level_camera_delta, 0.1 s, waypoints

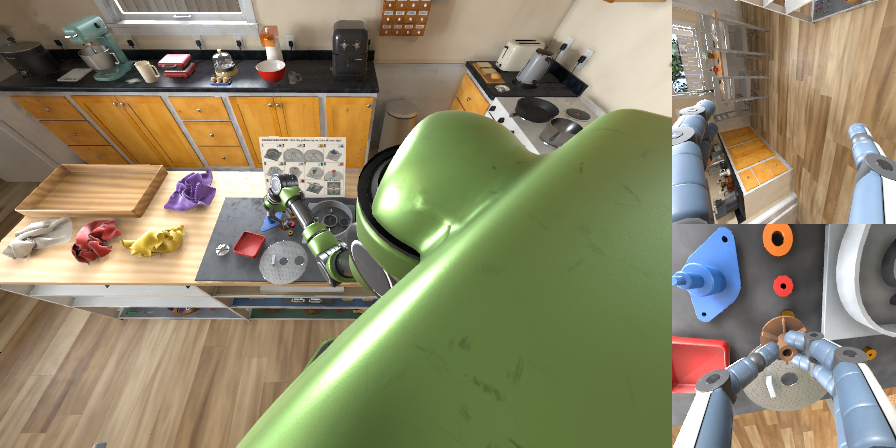R -230 798 556, 9 100 -1, 99 -9 -6, 6, tips 0 -12 145, 12 9 146, -12 13 147. L -544 656 -179, -82 57 9, 57 82 -6, 126, tips 0 75 145, 12 -74 147, -12 -74 147. Base. Head -54 56. Camera 922, 0 83 56, 100 0 0

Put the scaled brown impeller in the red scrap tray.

R410510470500501501494t500511496i500493497m500488495 L500500500 B500500500 E505500
